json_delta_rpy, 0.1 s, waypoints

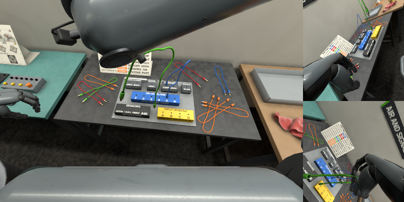R 414 25 494, 4 -34 -94, 100 8 1, 0, tips 16 36 107, 24 53 108, 6 45 64, -14 43 56. L 332 470 306, -1 1 -100, -76 65 1, 25, tips 17 -26 123, 25 -67 125, 6 -67 124, -14 -68 121. Base. Head 0 57. Camera 120 0 715, 54 0 -84, 0 -100 0

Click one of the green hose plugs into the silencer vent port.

{"right": {"position": {"x": 0.5, "y": 0.2, "z": 0.1}, "thumb": {"thumb_x": 1.9, "thumb_y": 5.9, "thumb_z": -2.8}, "index": {"index_x": 0.0, "index_y": -5.8, "index_z": -3.4}, "middle": {"middle_x": 0.0, "middle_y": 0.0, "middle_z": -0.1}, "ring": {"ring_x": 0.2, "ring_y": -0.5, "ring_z": 0.2}}, "left": {"position": {"x": 1.0, "y": 0.3, "z": -0.3}, "thumb": {"thumb_x": -0.8, "thumb_y": 0.5, "thumb_z": -0.1}, "index": {"index_x": -0.3, "index_y": 0.0, "index_z": 0.0}, "ring": {"ring_x": -0.4, "ring_y": 0.8, "ring_z": 0.0}}, "base": {"forward": -0.1, "left": 0.0, "turn_left": 0.0}}
